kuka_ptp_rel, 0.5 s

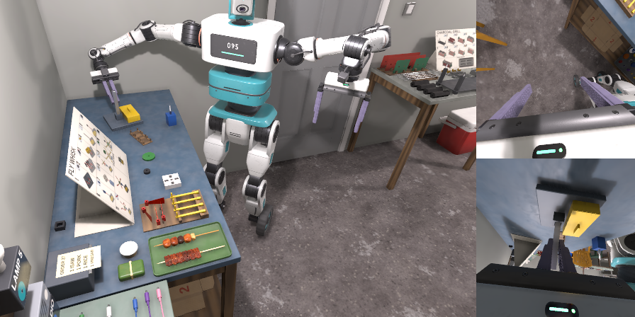R joints 111 113 -129 64 -40 86 65, 241 -584 115, 42 64 -64, -83 55 0, 15. L joints 6 109 6 105 111 -96 16, 350 471 325, 0 0 -100, 0 -100 0, 128. Torso joints 395. Base. Camera 1355 487 871, -75 -27 -60, -37 93 5

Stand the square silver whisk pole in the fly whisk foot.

R: PTP_REL {A1 2.88, A2 -0.82, A3 -4.83, A4 -2.08, A5 0.92, A6 -0.70, A7 -2.05}
R: GRIP(0.0)
L: PTP_REL {A1 -0.24, A2 0.28, A3 0.32, A4 -0.13, A5 0.27, A6 -0.05, A7 -0.02}
SET_torso({t1 -1.6})
